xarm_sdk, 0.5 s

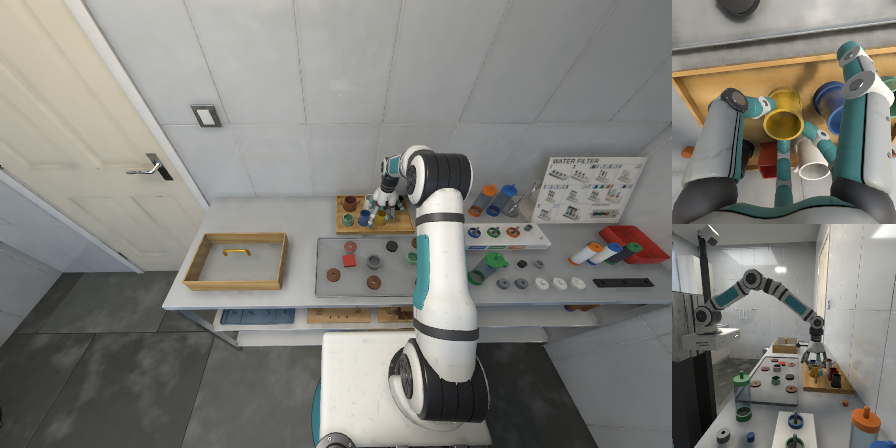R 700 -29 70, 0 0 -100, 87 50 0, 42, tips 0 -29 145, 89 -29 145, 17 23 146, -17 23 146, -98 -32 141. Base. Camera 20 186 820, 64 -1 -77, -1 -100 0
arm.set_servo_cartesian([700.4, -29.2, 69.6, 179.9, 0.0, 120.1])
arm.set_gripper_position(227)
arm.move_thumb(0.0, -29.4, 145.5)
arm.move_index(89.1, -29.1, 144.9)
arm.move_middle(17.3, 23.1, 145.8)
arm.move_ring(-17.3, 23.2, 145.9)
arm.move_little(-98.0, -31.9, 141.3)
base.move(0.0, 0.0, 0.0)

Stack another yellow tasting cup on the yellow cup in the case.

arm.set_servo_cartesian([700.3, -29.2, 69.2, 179.9, -0.1, 120.1])
arm.set_gripper_position(258)
arm.move_thumb(0.0, -33.3, 145.7)
arm.move_index(89.5, -29.2, 144.9)
arm.move_middle(19.7, 26.0, 146.2)
arm.move_ring(-19.5, 26.5, 146.2)
arm.move_little(-97.1, -31.7, 142.1)
base.move(0.1, 0.0, 0.0)
